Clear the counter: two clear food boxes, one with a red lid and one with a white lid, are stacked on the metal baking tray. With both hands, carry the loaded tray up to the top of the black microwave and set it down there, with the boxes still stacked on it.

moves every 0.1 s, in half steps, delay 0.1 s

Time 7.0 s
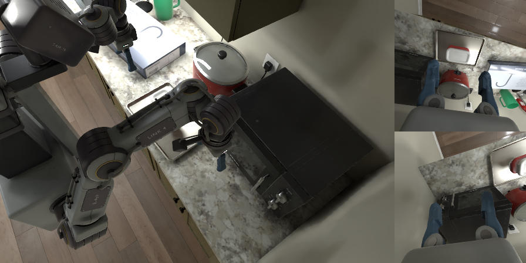C560 R518646320500600500444500583072e461612305 L454639394500600500444500583072e401608367

hold
B496504500
B487513500
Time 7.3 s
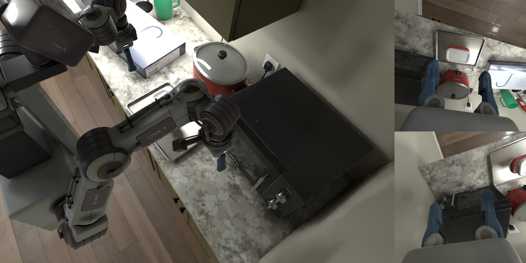C560 R518646320500600500444500583072e462612305 L454639394500600500444500583072e401608367

B476524500
B467532500
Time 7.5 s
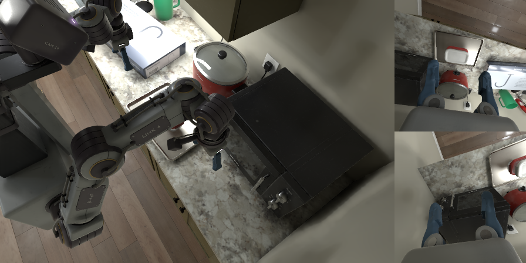C560 R513646321500600500444500583072e458612305 L449639395500600500444500583072e398608368

B464535500
B466532500
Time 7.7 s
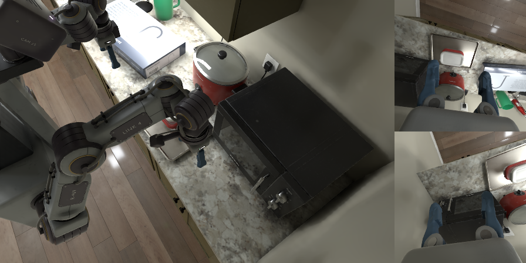C560 R502646323500600500444500583072e449612307 L439639397500600500444500583072e389608370

B474525500
B486514500
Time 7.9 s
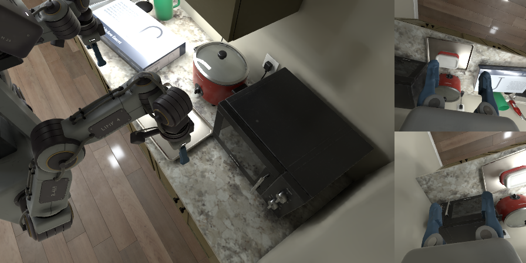C560 R493646325500600500444500583072e439612309 L429640399500600500444500583072e378608371

hold
hold
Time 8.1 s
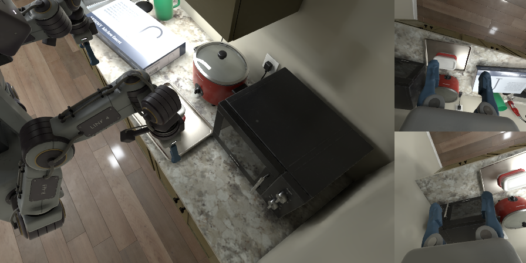C560 R489646326500600500444500583072e433612310 L425640400500600500444500583072e373608372

hold
hold
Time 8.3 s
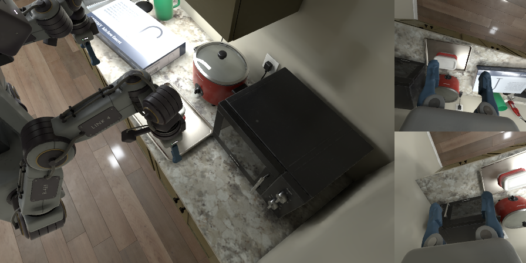C560 R490646326500600500444500583072e434612310 L426639399500600500444500583072e373608372

hold
R502502507504514498500e502496489 L500502508501484496500e492496512
R502504515508530494495 L502506515501468490495
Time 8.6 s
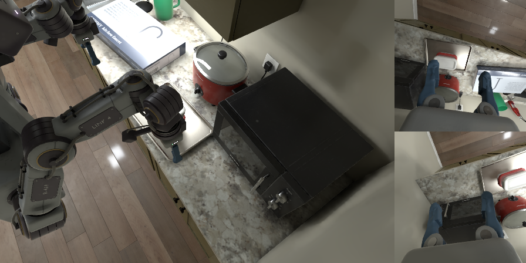C560 R490646326500600500444500583072e434612310 L426639399500600500444500583072e374608372

R504512522515548492500e515492463 L504512525502450483500e478490545
R505520527518558492492e530492441 L505520529502440480492e467488568
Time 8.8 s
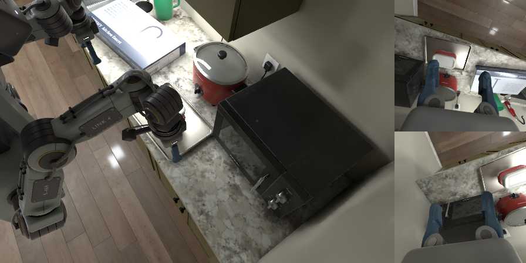C560 R490646327501600502450499586072e434611309 L427640400502600501438501579072e373607374

R505530529522566493500e544494405 L504532534499430477500e452490602
R503538532525572493493e555504382 L503542538496422475500e439500626
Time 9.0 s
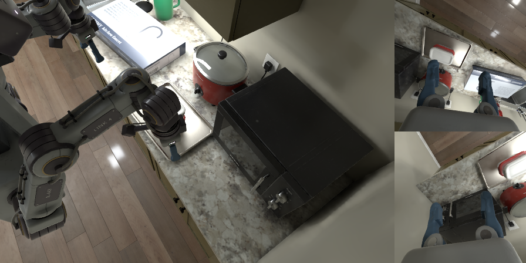C560 R491648329504600506464496593066e436611305 L427641403507600502426504568072e370606379

R504548537529580495500e560516370 L505556542495416471500e429514639
R506558541535586494495e557528376 L506566544491410465500e431530640
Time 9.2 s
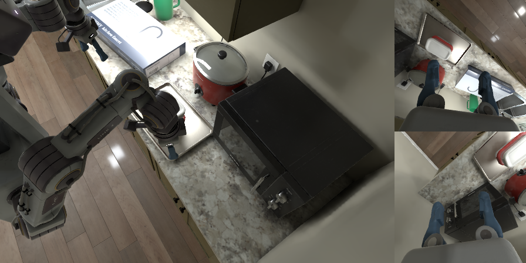C560 R491652331507599510483491598060e440611296 L427645406513599503414509550072e366606389

R506572546541590497500e559542389 L509580544487406461484
R505584548547592502495e563556405 L509592546481402458486
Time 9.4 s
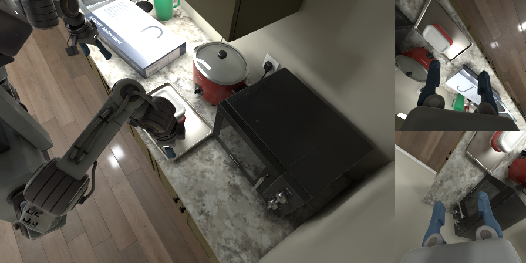C560 R492656334512598516507483598055e445613286 L428650410520598506405518527064e360608400

R505598551551594506500 L508606548477398457500
R506608549554596512495 L508618551471398454496
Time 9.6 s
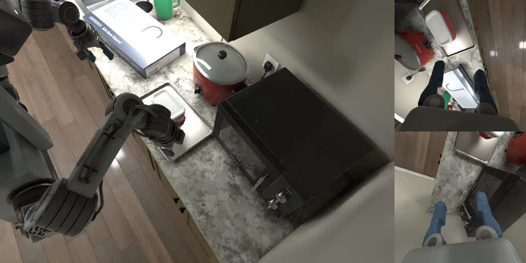C560 R492663338518596523532472590051e450616278 L428658414529595509404529499050e356612411

R506620549559596516500 L508630551467398450500
R505630548562596522495 L505640551463398449495
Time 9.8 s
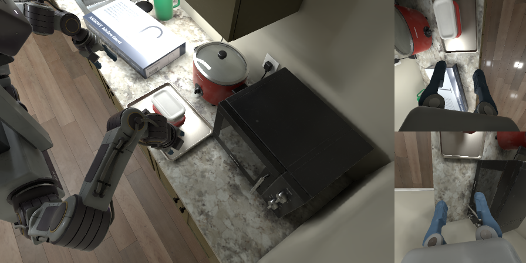C560 R493672342524592531556461573046e456622273 L429667418538592512413540469047e353618420

R503638549565594527500 L505648551458400448500
R502642548566592531495 L503652549454404447495
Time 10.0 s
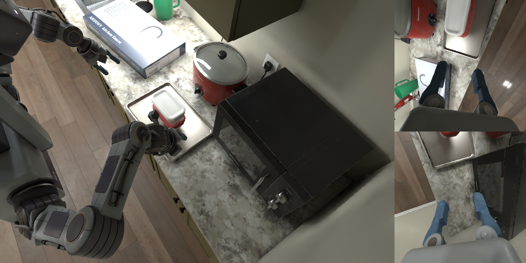C560 R494682346529587539575454548042e461629270 L430678423547587516433547442042e350626428

R502646545568586533500 L503654549451408447500
R502646542568582535496 L503656547448412444495
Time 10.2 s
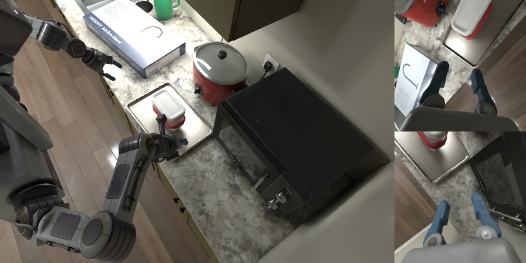C560 R495693350534582546587454517037e465636270 L431690427554582520459546421038e348634434

R503644541567578537500 L502654545447416446500
R502640540565572538496 L499650545447422446497
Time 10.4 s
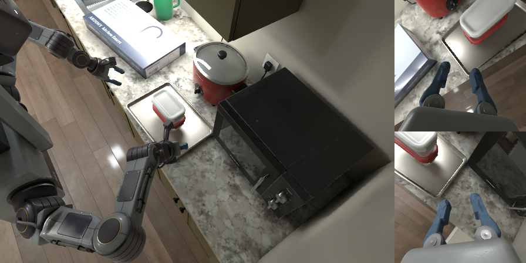C560 R495705354539576553592462488033e469643270 L432703431561576523488538408033e347642438

R502632537565566538500 L498640544448428447500
R500622533562560538497 L495630544451432450496
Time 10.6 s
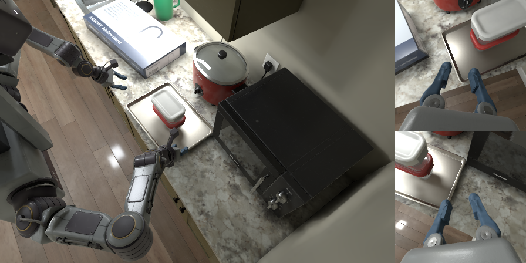C560 R496716358543570558589477462029e472651273 L433715435567569526514522404030e346652441

R501608528559554536500 L493614543454440452500
R501592525554548533500 L493596540457448455500
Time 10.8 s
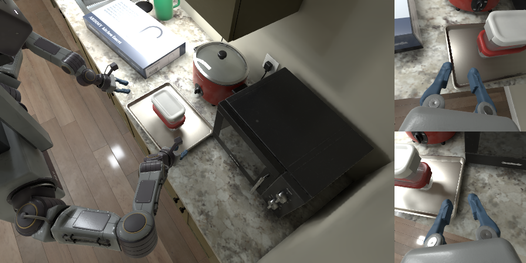C560 R496727361546564562582495444026e474660275 L433726438571564530536504407026e345660443

R502572521548540531500 L496574534462456459500
R501550520542532525500 L498550528467464465500
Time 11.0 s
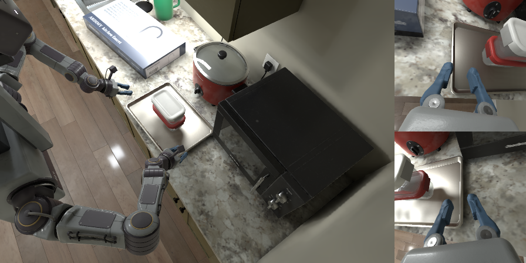C560 R497734364550558564573512433026e475668277 L433734442573559534550487414026e345667443

R499530513528520517500 L501530517479478475500
R497516506516510509497
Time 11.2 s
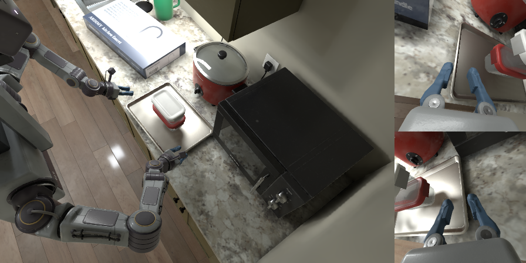C560 R497739365552554566564527428026e475673278 L432739445575554537558473423026e345671443

R497508503506504503497 L499506501497498494500
R499504501503500500497
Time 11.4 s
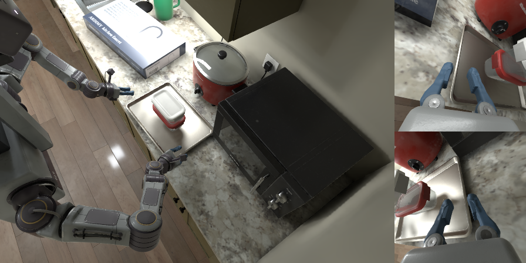C560 R497741366553552567560533427026e475676279 L432741446576552538560467427026e346673443

hold
hold
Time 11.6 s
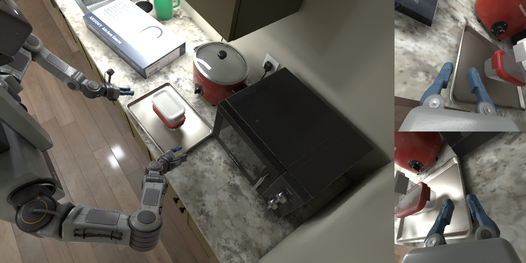C560 R497741366553552567559534427023e475676279 L432741446577552538559466427026e346673443

hold
hold
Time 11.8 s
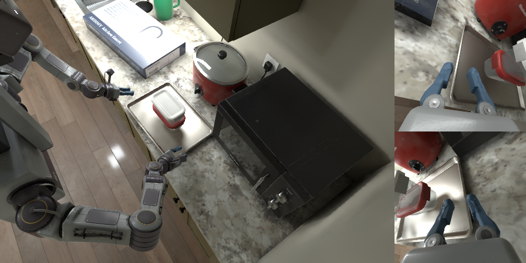C560 R497741366553551567559534427023e475676279 L432741446577552538559466427026e346673443

R507504507 L510506507
R518510513 L522512515
R531522526 L536522523
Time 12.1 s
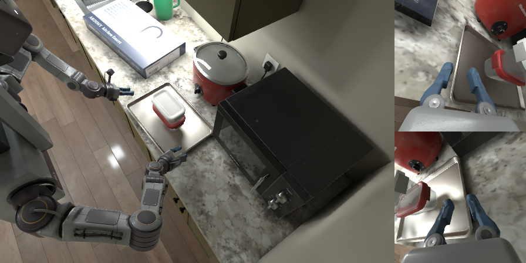C560 R497741367553551567560534427023e475676279 L432741446577552538559466427026e346673443

R537534534500502500500 L546532526
R525546534 L542544517
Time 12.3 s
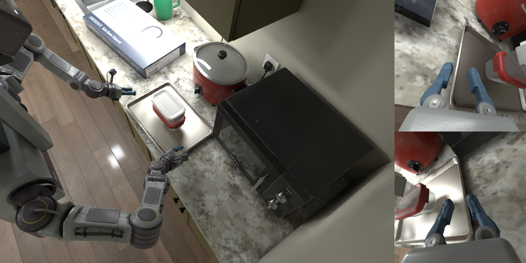C560 R499743368553551567560534427023e475677281 L435743448577552538559466427026e349674443

R511554529 L534552504
R499550518 L520550494
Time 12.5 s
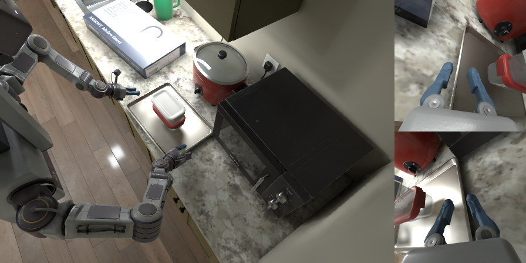C560 R502746372553551567559534427023e475680285 L439746450577551538559466427026e354675443

R495540512 L512542490
R493528507 L507530493
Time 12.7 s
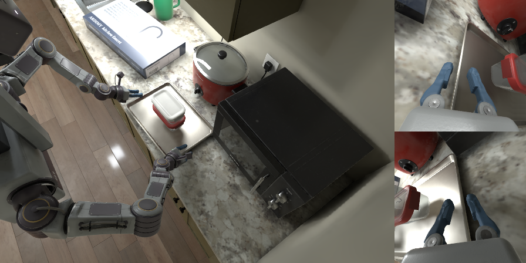C560 R502751373553551567559534427023e474683289 L441751449577552538559466427026e358678442

R495520506 L505520494
hold
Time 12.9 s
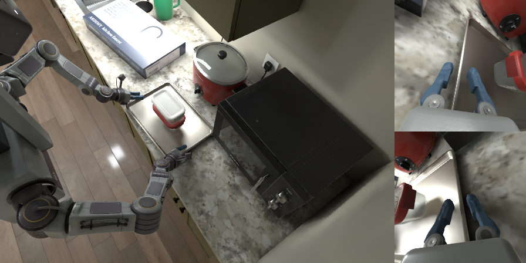C560 R502753374554551567559534427023e473685290 L442753449577552538559466427026e360680441

hold
hold
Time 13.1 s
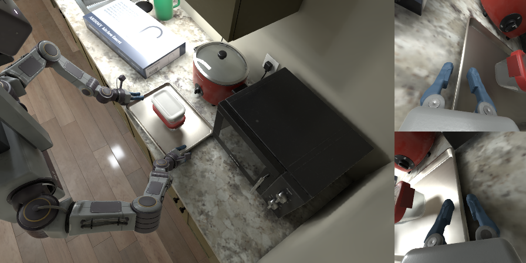C560 R502754374554551567559534427023e473685291 L442754449577551539559466427026e360680441

R500506500499500501477 L501508496497502500474
hold
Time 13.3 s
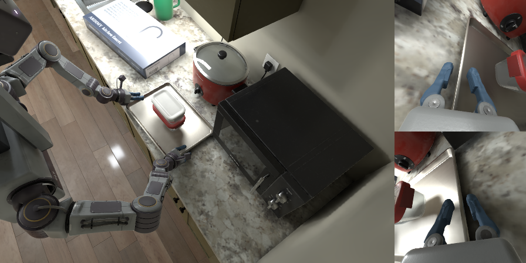C560 R502754374554551567559534427023e473685291 L442754449577551539560467427026e360680441

hold
L503508494
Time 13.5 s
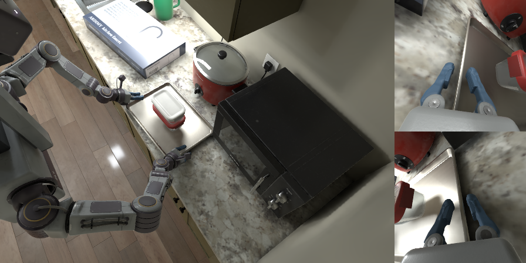C560 R502754374554552566559533426022e473685291 L442754449576552539559467427019e360680441

R499504501501498501500
hold
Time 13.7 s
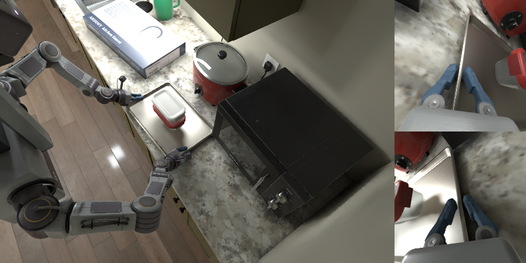C560 R502755374554552567559534426009e473685291 L442755448577552537559466427009e360681441

hold
hold
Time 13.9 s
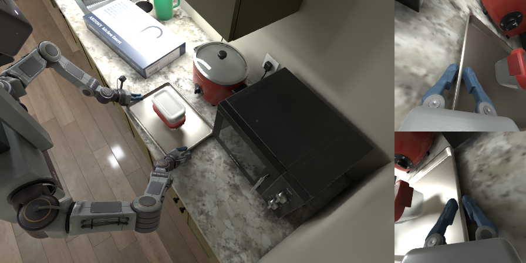C560 R502755374553552567559534427009e473685291 L442755448577552537559465427008e360681441

hold
hold
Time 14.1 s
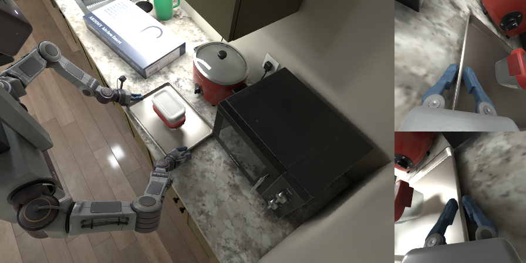C560 R502755374553552567559534427008e473685291 L442755448577552537559465427008e360681441

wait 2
R496490502 L497492503
R494476503 L494478503
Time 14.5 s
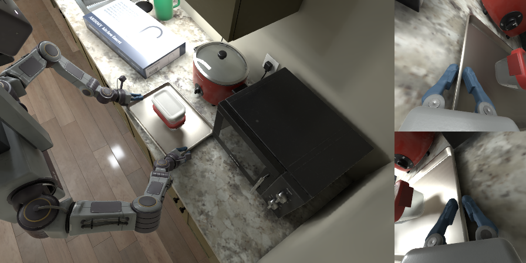C560 R502755374553552567559534427008e473685291 L442755448577552537559465427008e360681441

R493446505 L493448505
R495418506 L495418506
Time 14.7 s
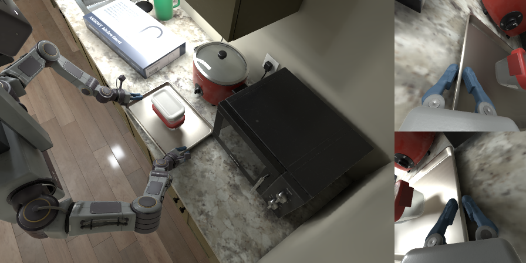C560 R501753374553552567559534427008e473685291 L441753448577553537559466427008e360680441

R492394509 L492392509
R488376508 L489376509
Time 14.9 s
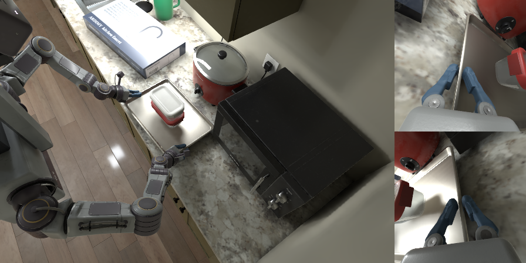C560 R500746375553553567559534427008e474681289 L441746448577553537559466427008e357676442

R486364509501502499500 L489364512
R483360509 L491360513503500497500
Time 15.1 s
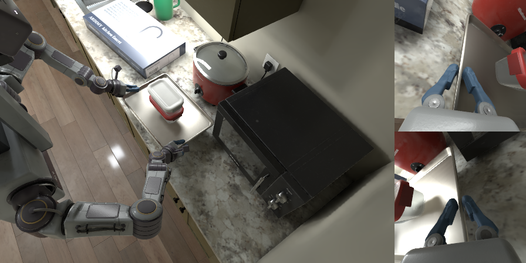C560 R499736375553553567559534427008e475676286 L440736449577553537559466427008e351671443

R483360509501502499500 L492358514
R482360508503504497500 L492360514503502497500
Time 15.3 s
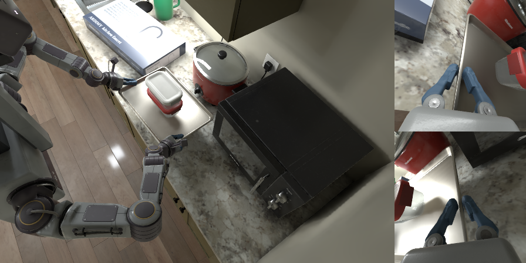C560 R497725376553553566558534426008e476670284 L438725450577553536558466426008e345666443

R480358506 L494358516501502496500
R482358508503504497500 L494360516501502496500
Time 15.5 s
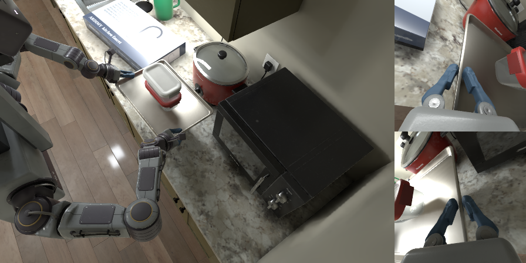C560 R496714376554553566557534426008e476665283 L438714451577553535557466425008e340662443

R489362509501504499500 L504362517501502499500e478464491
R502368507501506499500 L515366516501502499500
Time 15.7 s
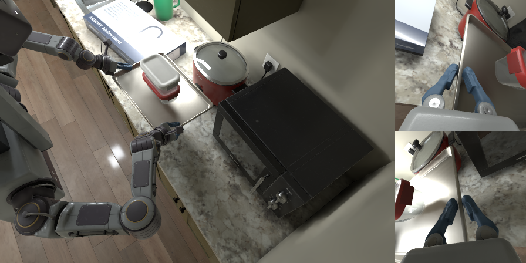C560 R494703377555552565557534425008e475659284 L437703452578553534556466425008e337659442

R523382505 L539380514503502497500
R545398504503506497500 L560398512503502497500
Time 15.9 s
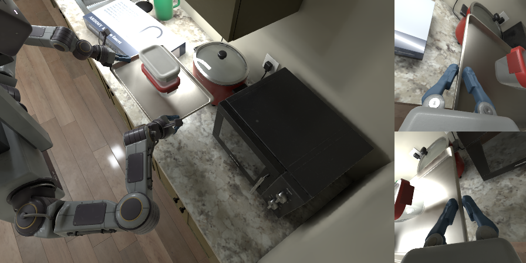C560 R494692377555553564556534424008e474653285 L438692453578553533556466424008e336656441

R574422503e496484499 L587422509503502497500
R596442502501506499500 L608442507503502497500
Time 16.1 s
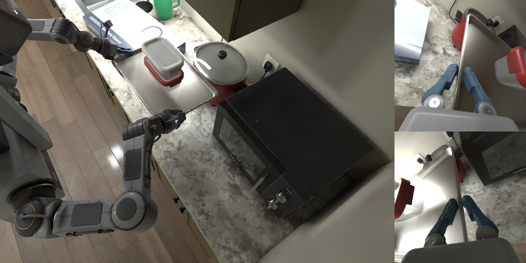C560 R498685377556553564555534424008e473649285 L443685454578553532555466424008e340652441

R613466498501506499500 L625462506
R620480496 L630478503503502494500
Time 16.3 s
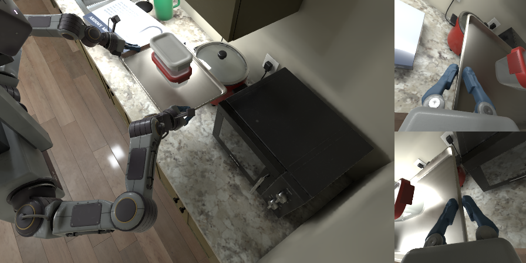C560 R506680378557553563554534423008e473648285 L452681455578554532554466423008e348647440

R612490497503504497500 L619488501503502494500
R599494496 L602492499
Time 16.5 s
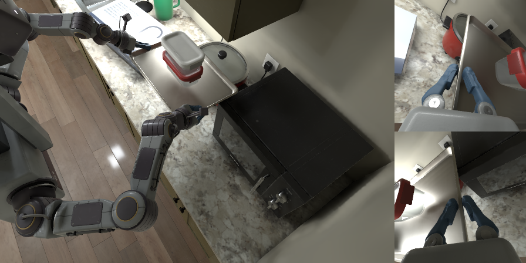C560 R516679377557553563553534423008e473649285 L463680456578554531554466423008e358645438

R578496498 L581492498
R559496498 L561494499
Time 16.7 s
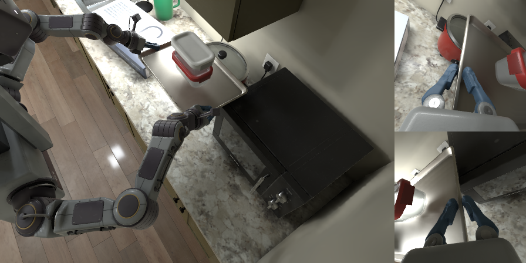C560 R524679377558552563553534423008e473650287 L471679456579553531553465423008e367644436

R537496498 L540494498
hold
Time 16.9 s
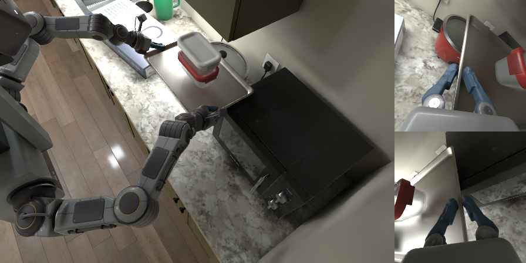C560 R529679377558552563553534423008e473650288 L476679455579553531553465423008e372644434

L508494500503500497500
hold
